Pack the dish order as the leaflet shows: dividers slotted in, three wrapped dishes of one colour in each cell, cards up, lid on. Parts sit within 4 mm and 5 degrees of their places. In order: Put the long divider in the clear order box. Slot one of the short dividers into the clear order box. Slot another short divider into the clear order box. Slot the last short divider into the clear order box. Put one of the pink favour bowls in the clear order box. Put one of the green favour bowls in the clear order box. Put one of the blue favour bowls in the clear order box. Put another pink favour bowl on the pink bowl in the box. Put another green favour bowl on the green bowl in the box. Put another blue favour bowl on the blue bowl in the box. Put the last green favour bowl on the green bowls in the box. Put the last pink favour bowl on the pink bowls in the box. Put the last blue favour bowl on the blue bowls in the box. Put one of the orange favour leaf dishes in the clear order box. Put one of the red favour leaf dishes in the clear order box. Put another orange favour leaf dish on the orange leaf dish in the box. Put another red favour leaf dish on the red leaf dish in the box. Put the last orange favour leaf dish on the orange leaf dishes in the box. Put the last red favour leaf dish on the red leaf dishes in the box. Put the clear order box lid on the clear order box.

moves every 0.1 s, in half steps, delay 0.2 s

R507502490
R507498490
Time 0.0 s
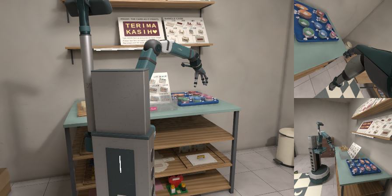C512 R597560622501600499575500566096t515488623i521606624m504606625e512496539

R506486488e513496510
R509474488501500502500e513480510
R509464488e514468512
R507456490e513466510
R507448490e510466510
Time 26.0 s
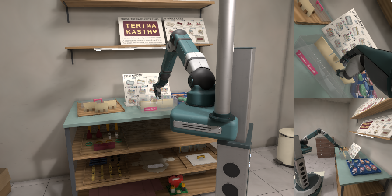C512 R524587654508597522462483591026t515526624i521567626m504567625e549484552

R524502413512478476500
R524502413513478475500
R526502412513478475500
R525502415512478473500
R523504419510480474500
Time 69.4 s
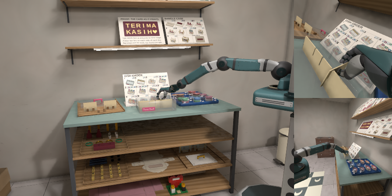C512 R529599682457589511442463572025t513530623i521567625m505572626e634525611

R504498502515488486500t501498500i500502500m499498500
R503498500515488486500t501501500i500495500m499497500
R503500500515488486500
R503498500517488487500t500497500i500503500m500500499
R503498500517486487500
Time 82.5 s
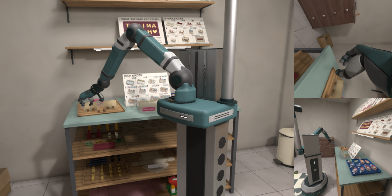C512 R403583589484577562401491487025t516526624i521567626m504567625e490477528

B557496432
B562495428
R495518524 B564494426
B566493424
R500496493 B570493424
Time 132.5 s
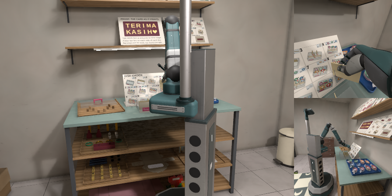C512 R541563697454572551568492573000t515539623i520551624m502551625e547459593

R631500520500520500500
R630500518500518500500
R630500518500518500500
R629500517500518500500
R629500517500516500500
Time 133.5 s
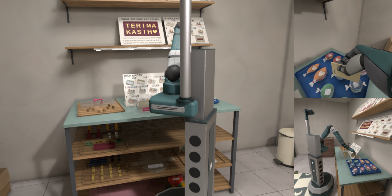C512 R595562711473573563588492548000t515539623i520551624m502551625e565467602

R535500493500502500500
hold
hold
hold
R517502492 B497500504
B488500516
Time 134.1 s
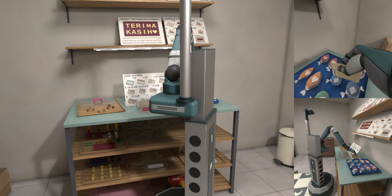C512 R604562713476573564590492543000t515539623i520551624m502551625e568469603

B475499532
R518500491501498502500 B463499547
B453498558
R502502486 B447497568
B447497569
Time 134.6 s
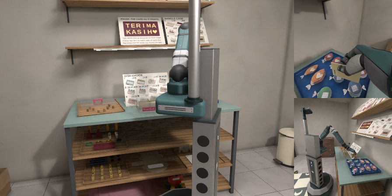C512 R599562713470573562586492551000t515539623i520551624m502551625e572469600

B450497564
B454498557
B463499546
B475499532
B488500517
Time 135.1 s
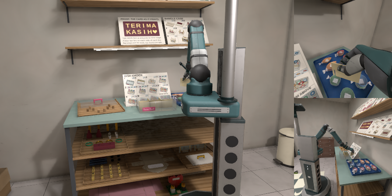C512 R583561705456572553571492570000t515539623i520551624m502551625e584467589

R498514517 B501500509
B514500513
R500500497 B525500525
R501496492 B535501537
B543502548
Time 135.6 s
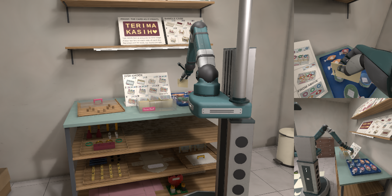C512 R575563705452573549565493576000t515539623i520551624m502551625e584469590

B551503556
R509492485 B558503561
B564504566
B567504572
B568505573
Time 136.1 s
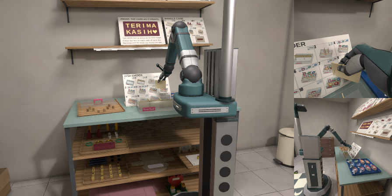C512 R522563699443572539550493586000t515539623i520551624m502551625e550467584

B567505572
B565504568
B561504563
B555503558
B548503551
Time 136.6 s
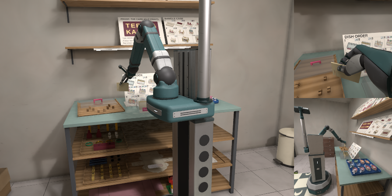C512 R450562673436573524528492596000t515539623i520551624m502551625e503467567

R496502495 B539502544
B530502532
R481504485 B520501518
B509501506
R493498490 B503501497
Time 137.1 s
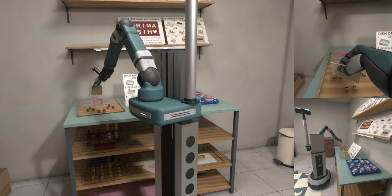C512 R402562643432572511508493599000t515539623i520551624m502551625e474467550

B503501491
B506501484
R485500484 B510500475
B514500467
R485500484 B517500460
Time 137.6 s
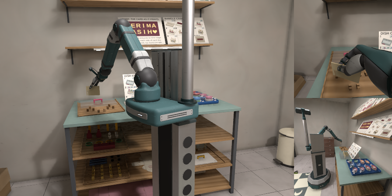C512 R398562641432573511508493599000t515539623i520551624m502551625e471467549

B519500453
B522499445
R485500487502502499500 B525499438
B527499433
R483502491 B529498427
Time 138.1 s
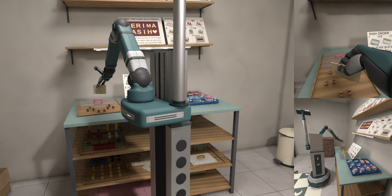C512 R411562653434572521523493597000t515539623i520551624m502551625e468467550

R491498495 B532498422
B533498419
B534497416
B536497410
R519508508 B536497411
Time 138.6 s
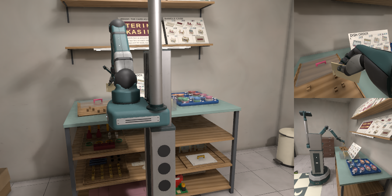C512 R432562668443573538547492588000t515539623i520551624m502551625e465467554

B536496411
B537496411
B537496414
B536496416
R519494488 B535496419
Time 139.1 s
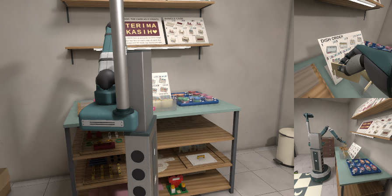C512 R462561676457572554571491570000t515539623i520551624m502551625e463469563

B534496423
B532497428
B531497431
B530497434
B527497439
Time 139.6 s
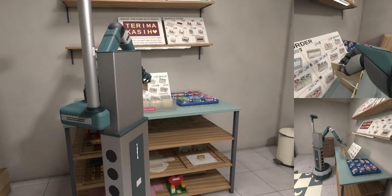C512 R497562679475573564589492545000t515539623i520551624m502551625e464469569

R515502491 B525498445
B522498451
R514502489 B519498456
B516498462
B514498469
